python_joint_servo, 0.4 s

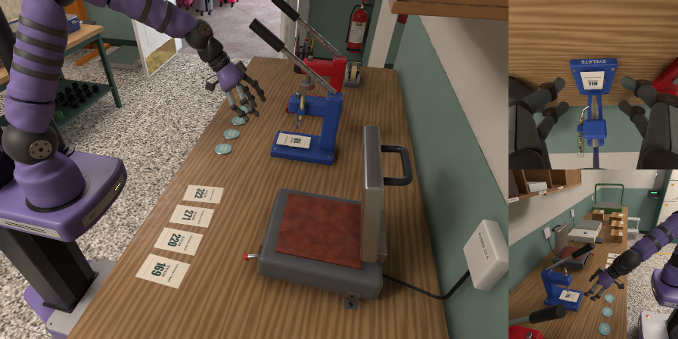R joints -65 24 -26 101 -28 32 -26, 545 331 131, 61 0 -80, 0 100 0, 71, tips 19 -43 146, 18 43 146, -18 43 146, -18 -43 146. Torso joints 502. Camera 759 -494 616, -19 74 -65, 97 25 0
arm.servo_j([-1.135, 0.415, -0.456, 1.769, -0.487, 0.558, -0.453])
arm.gripper.move(0.071)
arm.move_thumb(0.019, -0.043, 0.146)
arm.move_index(0.018, 0.043, 0.146)
arm.move_middle(-0.018, 0.043, 0.146)
arm.move_ring(-0.018, -0.043, 0.146)
torso.move(0.502)

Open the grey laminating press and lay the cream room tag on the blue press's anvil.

arm.servo_j([-1.135, 0.415, -0.454, 1.766, -0.486, 0.559, -0.455])
arm.move_middle(-0.018, 0.043, 0.147)
arm.move_ring(-0.018, -0.043, 0.147)
